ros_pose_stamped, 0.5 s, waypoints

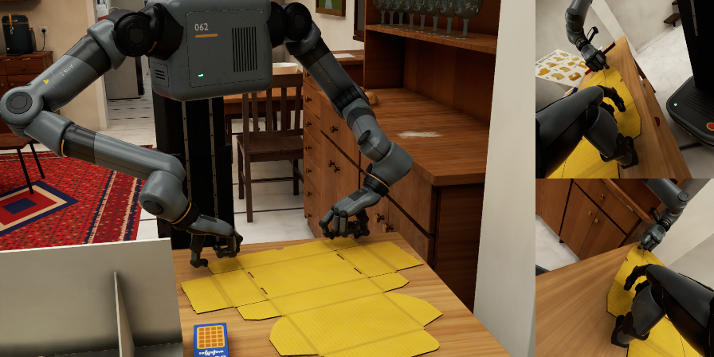R 340 -165 15, 2 9 -100, 20 98 9, 30, tips 17 15 108, 27 78 109, 6 44 75, -13 40 66. L 402 147 11, -2 -8 -100, 20 98 -8, 29, tips 17 -15 108, 27 -78 109, 6 -44 75, -13 -40 67. Base. Camera 1414 -721 589, -80 52 -30, 55 84 -3
right_pose: {position: {x: 0.3401, y: -0.1648, z: 0.0152}, orientation: {x: 0.099, y: 0.994, z: 0.046, w: 0.006}}
right_gripper: {position: 0.0298}
right_thumb: {thumb_x: 0.0172, thumb_y: 0.0146, thumb_z: 0.1079}
right_index: {index_x: 0.0269, index_y: 0.0781, index_z: 0.1085}
right_middle: {middle_x: 0.0056, middle_y: 0.0438, middle_z: 0.0746}
right_ring: {ring_x: -0.0131, ring_y: 0.0402, ring_z: 0.0664}
left_pose: {position: {x: 0.4019, y: 0.1474, z: 0.0110}, orientation: {x: -0.101, y: -0.994, z: 0.040, w: 0.004}}
left_gripper: {position: 0.0295}
left_thumb: {thumb_x: 0.0173, thumb_y: -0.0150, thumb_z: 0.1080}
left_index: {index_x: 0.0269, index_y: -0.0783, index_z: 0.1090}
left_middle: {middle_x: 0.0056, middle_y: -0.0437, middle_z: 0.0749}
left_ring: {ring_x: -0.0131, ring_y: -0.0400, ring_z: 0.0666}
base: {forward: 0.0000, left: 0.0000, turn_left: 0.000}

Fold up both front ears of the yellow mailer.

right_pose: {position: {x: 0.3442, y: -0.1667, z: -0.0051}, orientation: {x: 0.099, y: 0.994, z: 0.046, w: 0.008}}
right_thumb: {thumb_x: 0.0173, thumb_y: 0.0143, thumb_z: 0.1081}
right_index: {index_x: 0.0269, index_y: 0.0776, index_z: 0.1087}
right_middle: {middle_x: 0.0056, middle_y: 0.0438, middle_z: 0.0741}
right_ring: {ring_x: -0.0131, ring_y: 0.0402, ring_z: 0.0658}
left_pose: {position: {x: 0.4052, y: 0.1454, z: -0.0090}, orientation: {x: -0.101, y: -0.994, z: 0.040, w: 0.004}}
left_gripper: {position: 0.0301}
left_thumb: {thumb_x: 0.0173, thumb_y: -0.0149, thumb_z: 0.1080}
left_index: {index_x: 0.0269, index_y: -0.0776, index_z: 0.1093}
left_middle: {middle_x: 0.0056, middle_y: -0.0439, middle_z: 0.0753}
left_ring: {ring_x: -0.0129, ring_y: -0.0400, ring_z: 0.0669}
